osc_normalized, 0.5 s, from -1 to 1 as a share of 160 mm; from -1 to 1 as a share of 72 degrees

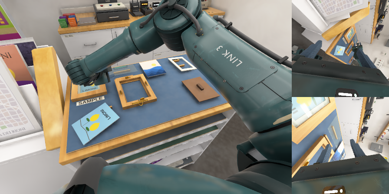R 630 -44 114, 76 -44 -48, 55 3 83, 60. L 384 409 262, 55 -47 -69, 39 -58 71, 110. Base. Head -20 46. Camera 106 -28 440, 65 -24 -72, -34 -94 0

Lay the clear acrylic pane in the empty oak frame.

[0.045, -0.003, -0.031, 0.009, -0.028, -0.016, -0.09, 0.002, -0.002, 0.001, 0.000, 0.000, 0.000, -1.00, 0.000, 0.000, 0.000, 0.000, 0.000]
